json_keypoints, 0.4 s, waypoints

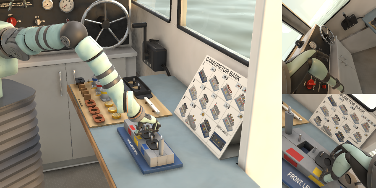R 234 -692 57, 11 16 -98, 85 -53 1, 26, tips 13 13 91, 13 66 91, 5 38 53. L 441 368 383, 0 0 -100, -100 0 0, 81, tips 13 10 103, 18 -89 104, 3 -89 105. Base. Camera -817 -1516 786, 72 58 -39, 63 -78 0
{"right": {"points": [220.0, -711.5, 175.0, 214.2, -679.8, 57.1, 253.4, -704.3, 57.6], "thumb": [13.2, 12.9, 90.9], "index": [13.2, 65.7, 91.3], "middle": [5.4, 37.8, 52.9]}, "left": {"points": [440.3, 368.1, 502.8, 390.2, 368.5, 382.7, 490.8, 368.4, 382.9], "thumb": [12.7, 10.3, 103.3], "index": [17.8, -89.0, 104.3], "middle": [3.5, -89.5, 105.3]}, "base": [0.0, 0.0, 0.000]}

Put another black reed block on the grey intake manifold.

{"right": {"points": [220.1, -711.1, 175.4, 214.3, -679.5, 57.5, 253.4, -703.9, 58.0], "thumb": [13.2, 11.9, 90.9], "index": [13.2, 66.7, 91.3], "middle": [5.4, 37.3, 53.6]}, "left": {"points": [440.3, 368.5, 502.7, 390.2, 368.7, 382.6, 490.8, 368.6, 382.8]}, "base": [0.0, 0.1, 0.000]}
